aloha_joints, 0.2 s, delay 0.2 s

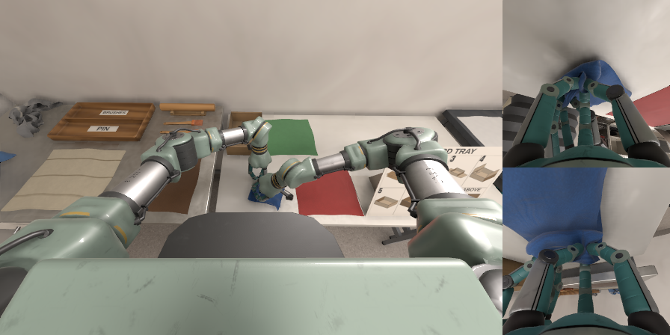R joints 71 31 -116 113 55 -46 -10, 396 -24 842, 14 46 -88, -60 74 29, 4, tips 0 -13 148, 10 4 147, -6 1 148. L joints 65 2 -89 61 -128 100 -4, 462 -42 842, -27 -6 -96, 81 -55 -20, 4, tips 0 3 146, 10 -10 147, -10 -9 147. Torso joints 471. Base. Head 0 57. Camera 97 -1 1494, 54 0 -84, 0 -100 0
[1.127, 0.028, -1.560, 1.072, -2.228, 1.737, -0.076, 0.03, 0.000, 0.003, 0.146, 0.010, -0.010, 0.147, -0.010, -0.009, 0.147, 1.242, 0.536, -2.026, 1.978, 0.955, -0.807, -0.177, 0.02, 0.000, -0.013, 0.148, 0.010, 0.004, 0.147, -0.006, 0.001, 0.148, 0.471, 0.000, 0.000, 0.000, -0.002, 0.994]

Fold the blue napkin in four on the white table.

[1.129, 0.020, -1.561, 1.046, -2.218, 1.742, -0.095, 0.16, 0.000, 0.022, 0.147, 0.018, -0.010, 0.146, -0.018, -0.010, 0.147, 1.242, 0.536, -2.026, 1.978, 0.955, -0.807, -0.178, 0.03, 0.000, 0.002, 0.140, -0.009, -0.005, 0.135, 0.015, -0.009, 0.134, 0.471, 0.000, 0.000, 0.000, -0.002, 0.994]
